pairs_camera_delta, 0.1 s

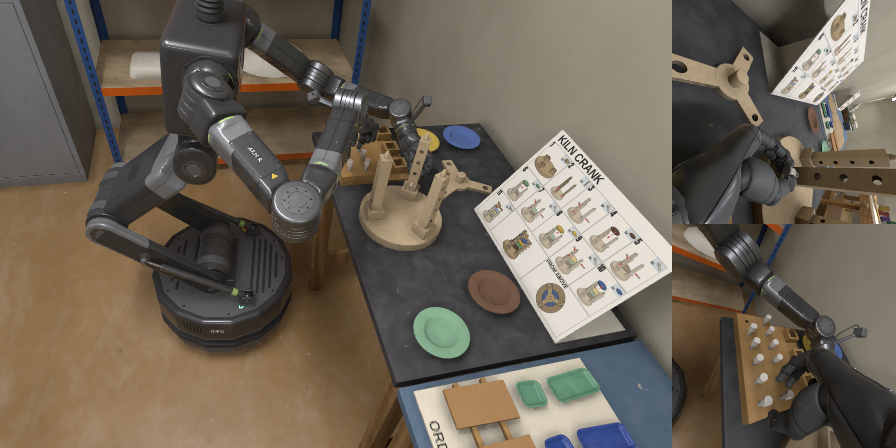R 44 -204 1237, -11 68 73, 44 -62 65, 38, tips 15 20 124, 24 73 125, 6 73 126, -10 40 66, -21 39 60. L 221 -145 1257, -31 66 -68, -76 -61 -24, 8, tips 16 -35 124, 23 -58 126, 6 -58 125, -10 -43 56, -22 -42 51. Base. Camera 1669, 11 -68 -73

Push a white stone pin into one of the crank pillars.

R: position x=+0 y=+0 z=+0 grip=+1 thumb thumb_x=+0 thumb_y=-1 thumb_z=+0 index index_x=+0 index_y=+0 index_z=+0 ring ring_x=+0 ring_y=+0 ring_z=+0 little little_x=+0 little_y=+0 little_z=+0 | L: position x=-4 y=+6 z=-7 grip=-8 thumb thumb_x=+1 thumb_y=-8 thumb_z=-2 index index_x=+0 index_y=+6 index_z=-1 middle middle_x=+0 middle_y=+3 middle_z=-1 ring ring_x=+0 ring_y=+0 ring_z=+0 little little_x=+0 little_y=+0 little_z=+0 | base forward=+0 left=+0 turn_left=+0.0
